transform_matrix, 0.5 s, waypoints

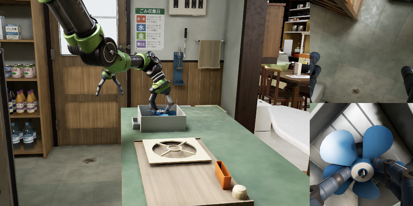R 573 104 73, 3 8 -100, -64 77 4, 31, tips 0 -23 144, 12 24 146, -12 25 146. L 442 594 67, 0 0 -100, -100 0 0, 126, tips 0 75 145, 12 -74 147, -12 -74 147. Base. Camera 65 -1089 427, 36 90 -24, 93 -37 2
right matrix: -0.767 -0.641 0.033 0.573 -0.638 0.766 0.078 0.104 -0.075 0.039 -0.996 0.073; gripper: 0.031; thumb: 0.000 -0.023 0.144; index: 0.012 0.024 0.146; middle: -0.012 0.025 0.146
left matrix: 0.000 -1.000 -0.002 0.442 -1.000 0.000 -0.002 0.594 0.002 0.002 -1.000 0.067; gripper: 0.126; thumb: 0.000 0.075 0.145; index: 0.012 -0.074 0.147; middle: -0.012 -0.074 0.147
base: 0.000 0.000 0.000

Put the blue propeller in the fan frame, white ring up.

right matrix: -0.766 -0.642 0.031 0.572 -0.639 0.766 0.077 0.103 -0.073 0.040 -0.997 0.067; gripper: 0.016; thumb: 0.000 -0.015 0.142; index: 0.012 0.016 0.144; middle: -0.012 0.016 0.144
left matrix: 0.000 -1.000 -0.001 0.442 -1.000 0.000 -0.001 0.594 0.001 0.001 -1.000 0.068
